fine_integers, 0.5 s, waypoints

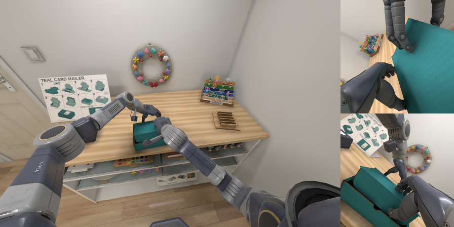R 542 -16 926, 37 8 -93, 90 22 37, 53, tips 15 12 124, 21 80 126, 4 80 125, -12 79 122, -28 81 109. L 672 25 880, 19 2 -98, -13 99 0, 85, tips 15 3 124, 21 -96 125, 4 -96 125, -12 -97 121, -28 -95 107. Base. Camera 117 -13 1429, 73 -11 -67, -15 -99 0
54162,-1572,92624,17779,22517,4346,5272,1541,1236,12409,2107,7973,12558,373,8045,12546,-1218,7880,12184,-2762,8111,10928,67199,2548,87975,-1911,29414,138,8456,1485,329,12434,2077,-9608,12517,387,-9646,12547,-1242,-9689,12142,-2755,-9525,10688,0,0,0

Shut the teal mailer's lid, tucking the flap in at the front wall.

53847,-1646,91966,18098,22726,3840,5572,1428,1373,12399,2105,8483,12457,466,8446,12521,-1218,8480,12185,-2662,8511,10928,67035,2469,87930,-1764,29424,126,8384,1536,298,12483,2321,-9555,12523,358,-9590,12543,-1237,-9654,12134,-2728,-9733,10639,-5,-6,-3
